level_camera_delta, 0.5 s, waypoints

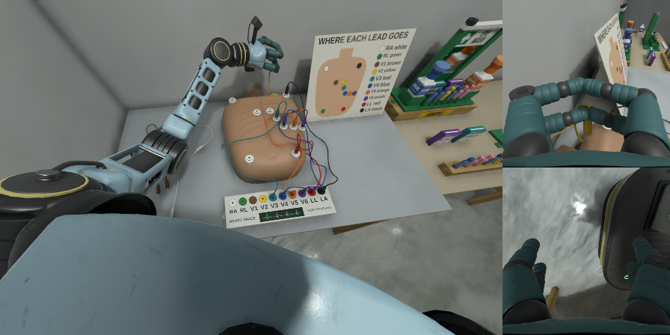R 240 930 -258, -2 100 -5, -96 0 28, 112, tips 19 -66 131, 19 66 131, -19 66 131, -19 -66 131. L 95 333 604, 85 24 47, 48 0 -88, 0, tips 19 2 109, 19 -7 111, -19 -4 106, -19 9 105. Base. Head 20 62. Camera 1358, 0 88 47, 100 0 0

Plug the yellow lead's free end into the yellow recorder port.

R500500500500500500500t500500500i500500500m500500500r500500500 L494514534490438510501t500485486i500523475m500515485r500486487 B500500500 E499500
